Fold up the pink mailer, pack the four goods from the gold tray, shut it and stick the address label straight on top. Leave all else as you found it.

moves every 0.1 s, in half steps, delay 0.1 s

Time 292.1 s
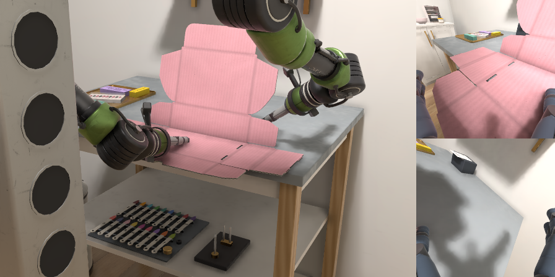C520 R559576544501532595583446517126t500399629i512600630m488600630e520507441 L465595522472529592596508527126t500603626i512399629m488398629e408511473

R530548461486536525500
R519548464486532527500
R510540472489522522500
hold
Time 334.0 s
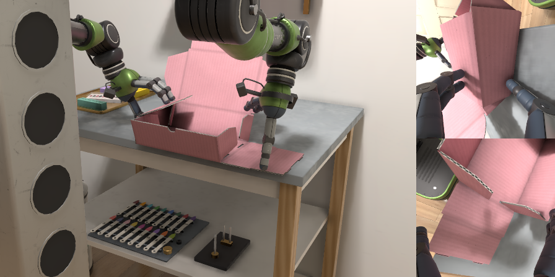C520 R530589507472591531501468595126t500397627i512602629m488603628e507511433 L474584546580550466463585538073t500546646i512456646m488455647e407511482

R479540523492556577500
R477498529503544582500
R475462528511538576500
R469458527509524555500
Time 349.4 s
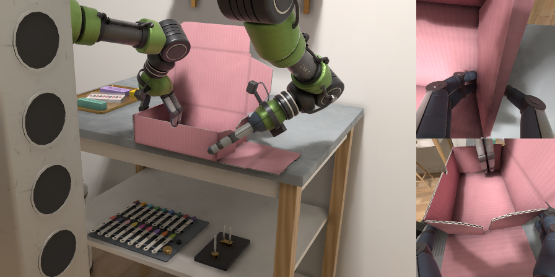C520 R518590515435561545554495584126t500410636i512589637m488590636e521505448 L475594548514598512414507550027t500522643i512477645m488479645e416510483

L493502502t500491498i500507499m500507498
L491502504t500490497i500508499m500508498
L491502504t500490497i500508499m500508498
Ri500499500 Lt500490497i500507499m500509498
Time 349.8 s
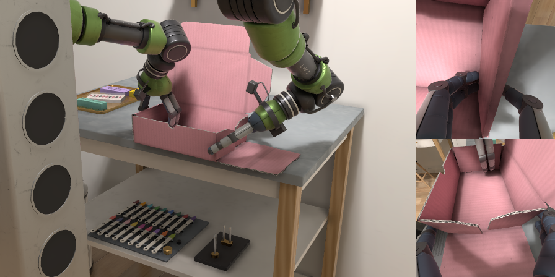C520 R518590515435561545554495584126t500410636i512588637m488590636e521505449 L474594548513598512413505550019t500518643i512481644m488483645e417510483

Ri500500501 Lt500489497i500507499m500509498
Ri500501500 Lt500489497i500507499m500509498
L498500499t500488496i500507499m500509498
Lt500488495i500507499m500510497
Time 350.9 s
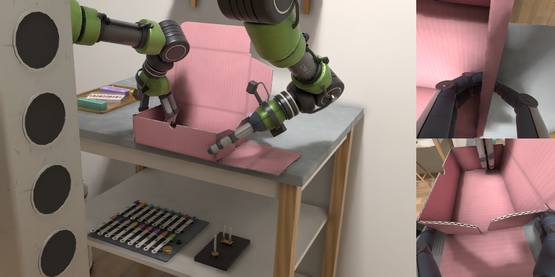C520 R518590515435561545554495584126t500409635i512589637m488590636e521505449 L473594549513598512413505550004t500512643i512490643m488490645e416510483

R509492490503502497500t500492495 Lt500481491i500511496m500515493
R524486474510506495500t500498498i500502498
R542478456517512490500 Lt500480490i500512495m500517492
R556464435525520480500t500501501
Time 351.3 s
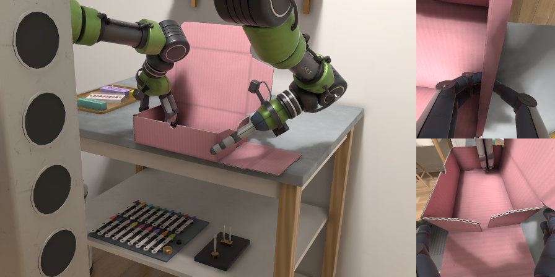C520 R520589513437561548555492583126t500402630i512596633m488596633e520506446 L474594549513598512414505550004t500511643i512490643m488490645e416510483

R558456429526524474500 Lt500479489i500513495m500518491
R539464445521520477500
R520478468i500502499
hold
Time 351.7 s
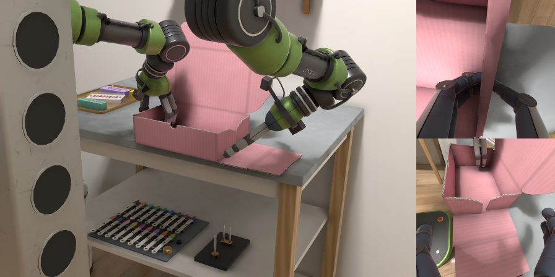C520 R529583504450560562562475574126t500402631i512595633m488597633e510511430 L473594548513598512414505550004t500511643i512490643m488490645e416510483

hold
hold
R482490499517492476500i500498501m500499500
R465478498536482454500t500509506i500489507m500490506
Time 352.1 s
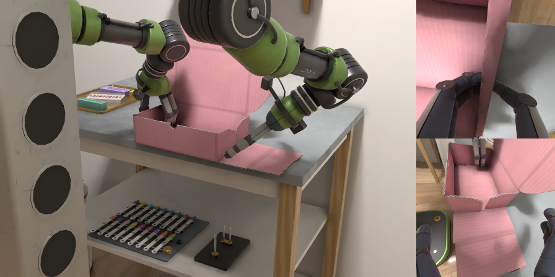C520 R529583503451560563562473573126t500402631i512597632m488596633e508511428 L474594549513598512414505550004t500511643i512490643m488490645e416510483

R455464512547468437500t500511507i500487508m500488507
R461452528549454431500t500510507i500488508m500488508
R471450544541444429500t500510506i500488508m500488508
R478452548533440428500t500512508i500489507m500489507
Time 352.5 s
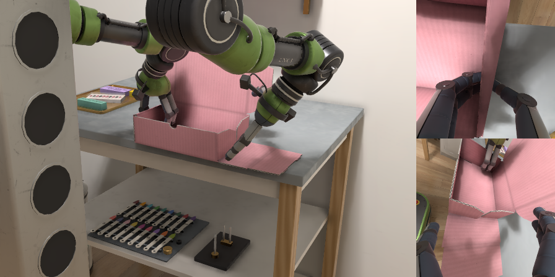C520 R523577506459559570535439572126t500412638i512584640m488585640e498512418 L473594548513598512414505550004t500511643i512490643m488490645e416510483

R483454543527438427500t500512507i500488506m500489506
R477454535524438426500t500511505i500488503m500488503
R465454527523436428500t500512502i500489501m500489502
R445460526521432435500t500512500i500488500m500487500
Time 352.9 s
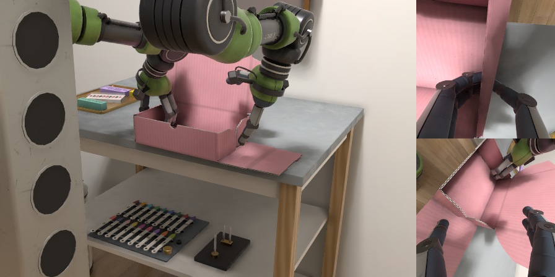C520 R520571513461565565483425564126t500426645i512570647m488571647e496511414 L474594549513598512413505550004t500511643i512490643m488490645e417510483

R413482529518428451500t500511500i500489500m500488500
R387508532513426468500t500511500i500488500m500489500
R368536531510432486500t500512500i500488500m500488500
R371550523506442500500t500511500i500488500m500488500
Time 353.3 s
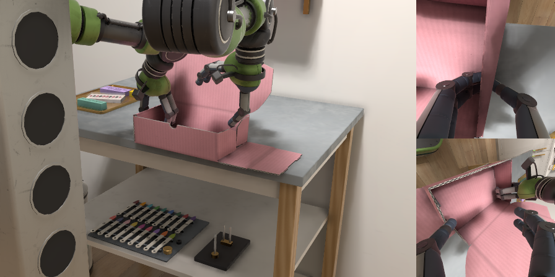C520 R507568517455570555442430541098t500440646i512556647m488556647e497511411 L473594549513598512413505550004t500511643i512490643m488490645e416510483

R405542512503460505500t500511500i500488500m500488500
R445524503t500511500i500488500m500488500
Rt500511500i500488500m500488500
R492502498t500511500i500490500m500489500
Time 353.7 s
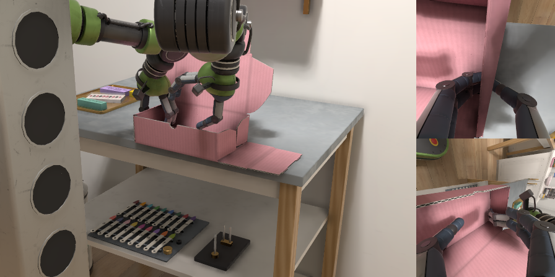C520 R492574519443569545435429527071t500454646i512542647m488542647e499511414 L473594549513598512413505550004t500511643i512490643m488490645e417510483

Rt500510500i500495500m500495500
Rt500505500i500496500m500496500
Rt500501500i500499500m500499500
R490502505t500504499i500495499m500495499 Lt500485493i500509497m500514494
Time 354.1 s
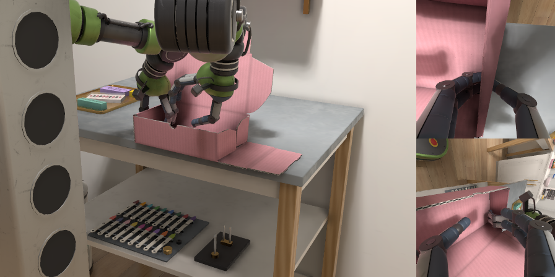C520 R492575519443569545435429526053t500464646i512534647m488534647e499511414 L473594549513598512413505550004t500511643i512490643m488490645e416510483

R472510517t500503500i500498500m500498500 Lt500489496i500506499m500510496
R452516528t500506499i500496499m500496499 Lt500492498i500503500m500508497
R442520533t500499500i500501500m500501500 Lt500494498i500502500m500507497
R438520536t500499500 L498500499496502493500t500495499i500500501m500506498
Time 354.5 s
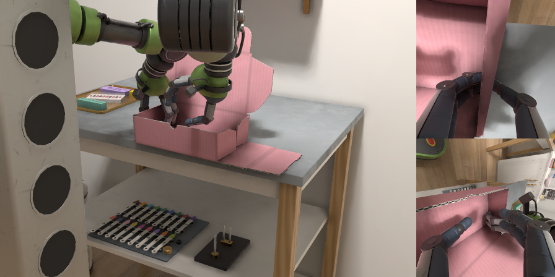C520 R487576522443569545435429527046t500468645i512531646m488531646e499512416 L473594549513598512413505550005t500511644i512490644m488490645e416510483

R438520536 L496500501489504480500t500496499
R440520535 L491498502482506468500t500497499i500499501m500505498
R447518531 L489496501478508460500t500498499
R458518523 L491496502481508463500
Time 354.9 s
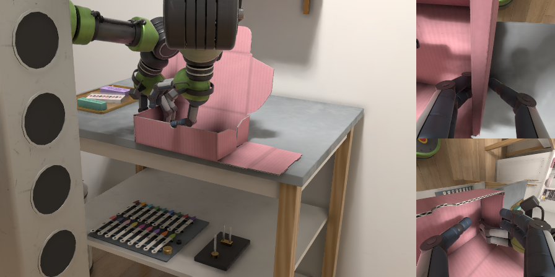C520 R478580528443569545435429527049t500466645i512532646m488532646e500512422 L473594549523597506416517551006t500511644i512488645m488489646e414511482

R470518516 Lt500499500i500502500m500506498
R483520508 L498496499496502486500t500500501i500501500m500505499
R495522503
R504526495 Lt500498500
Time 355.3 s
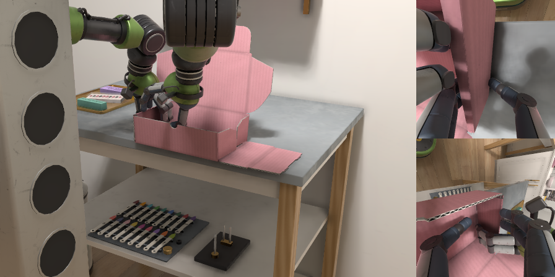C520 R473583531443569545435429527049t500466645i512533646m488533646e499511426 L473593549536593499421532552007t500513645i512488646m488489646e410511480

R509532492 Li500502499
R509530490 Li500501500m500503499
R507524492499500498500i500490500 Li500500501m500502499
Ri500487500
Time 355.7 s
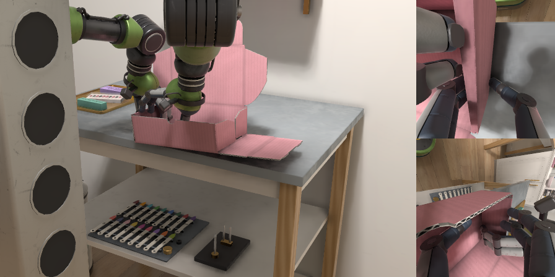C520 R474586530442567546436427526056t500466645i512547646m488533646e499511427 L473593549537593499421532552007t500513645i512488645m488490646e409511480

Ri500483500 Lm500503499
Ri500480499 Li500500499
Ri500477499
Ri500474498
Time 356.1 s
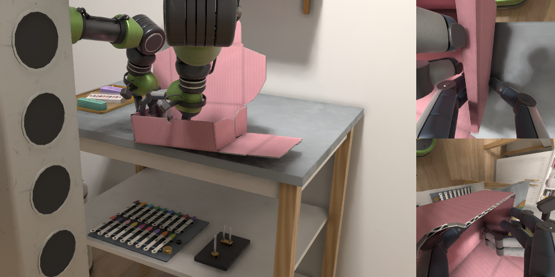C520 R474587530442567546437427526057t500466645i512549647m488533646e500511427 L473593549537593499421532552007t500513645i512488646m488489647e409511480

Ri500472498
Ri500469497
R500512494i500467496
R502516494i500466495
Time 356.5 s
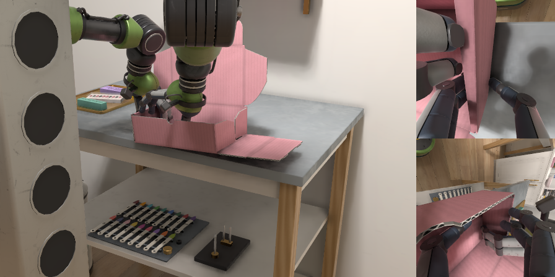C520 R474586530441567546437427526056t500466645i512547647m488533646e500511427 L473593549537593499421532552008t500513645i512488645m488489647e410511480

R504522493i500464494
Ri500462494
Ri500460493
Ri500457492 Lt500499499
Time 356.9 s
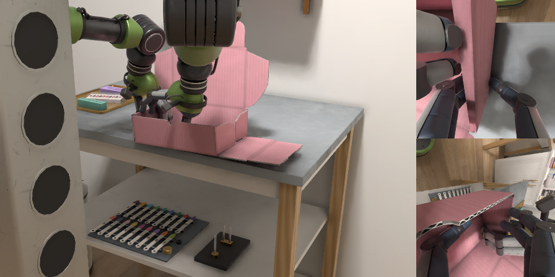C520 R474586530440566546438426525056t500466645i512547646m488533646e500511427 L473593549537593499421532552008t500513645i512488645m488489647e410511480

Ri500455491
Ri500453490
Lt500498500
Ri500452489
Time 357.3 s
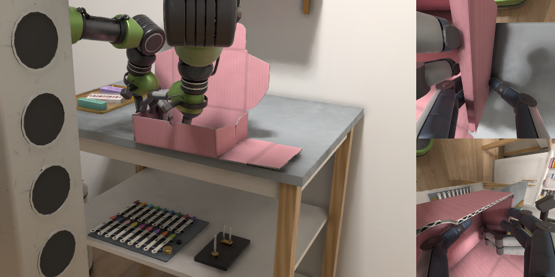C520 R475586530440565546438426525056t500466645i512547646m488533646e500511427 L473593549537593499421532552008t500513645i512488645m488489647e410511480

hold
Ri500452488
Ri500452487
Ri500452487
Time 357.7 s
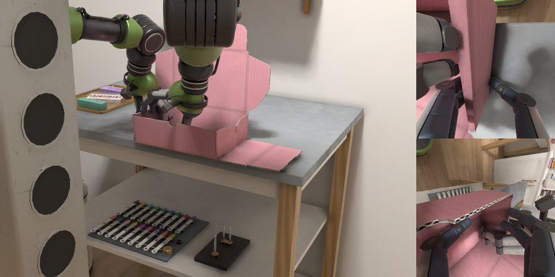C520 R475586530440565546438425525055t500466645i512546646m488533646e500511427 L473593549537593499421532552008t500513645i512488645m488489647e410511480

Ri500449485 Li500501500m500504498
Ri500450486 Lt500497499m500505497
hold
Ri500453487 Li500502500m500506498
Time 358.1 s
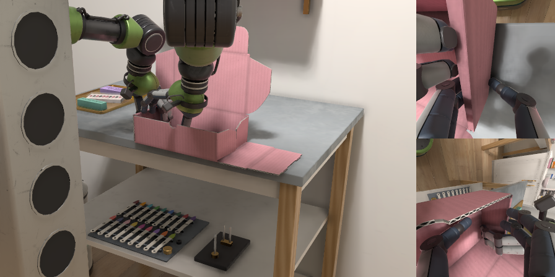C520 R475586530440565546438425525055t500466645i512544646m488533646e500511427 L473593548537593499421532552008t500513645i512488646m488489647e410511480

hold
R499520496 Lt500494498i500504499m500508497
R497504497 Lt500488495i500509497m500513495
R497482495 Lt500482491i500513494m500517491
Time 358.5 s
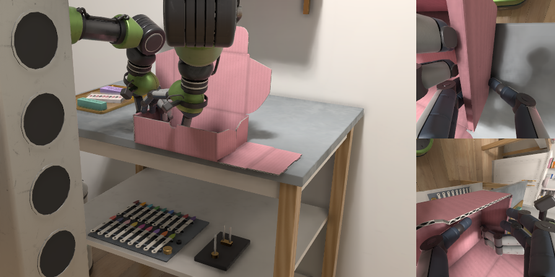C520 R475586530440565546438425525054t500466645i512543646m488533646e500511427 L473593549537593499421532552007t500512645i512488646m488489647e410511480

R509454484i500454487 Li500513494m500518491
R527436466494506486500i500457486 L499498502t500483492i500514494m500519491
R545428444486520475500i500501500 Lm500518492
R558436421480536463500i500525510 L501498498500500500500
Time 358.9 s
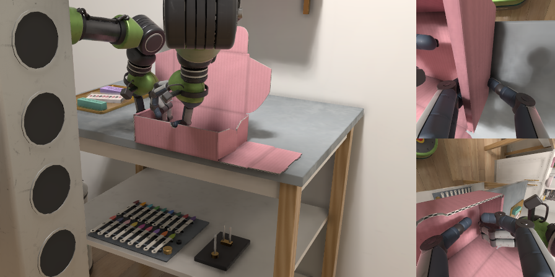C520 R476579528444569545435429528032t500466645i512499634m488533646e500512424 L473593549537593499421532552004t500511644i512489645m488489646e409511480

R567448411480546455500i500530511 L499498496
R570456408487552452500i500522506
R573464405502554451500i500512502
R572478396513550456500i500506501
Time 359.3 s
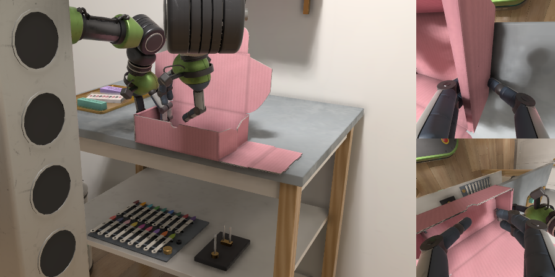C520 R488571514473584548430449550047t500466645i512529646m488533646e501511413 L473593549537593499421532552004t500511644i512489646m488490646e410511480

R561508391519540470500
R549538387515532490500
R542564389501534513500
R540576391487544530500
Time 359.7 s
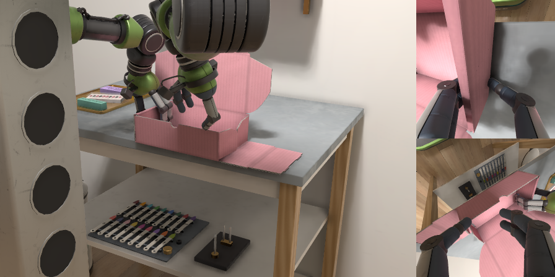C520 R498573498497582558436454562049t500466645i512532646m488533646e505508395 L473593549537593499421532552004t500511644i512489646m488490646e410511480

R536582396478560539500
R533588399476574541500
R532598405480582534500
R534610406485586525500
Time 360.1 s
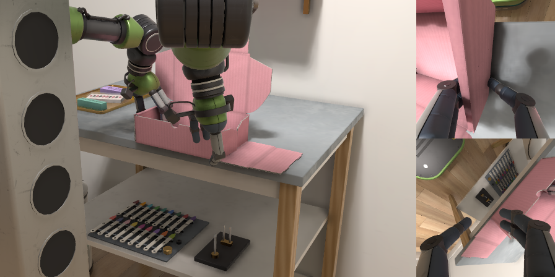C520 R504586481498587550469452582049t500466645i512532646m488533646e501505386 L473593549537593499421532552004t500511644i512489646m488490646e410511480

R536618411489588516500
R540620412492590512500 Lt500484493i500514494
R541618416495592511500
R538606426495586511500
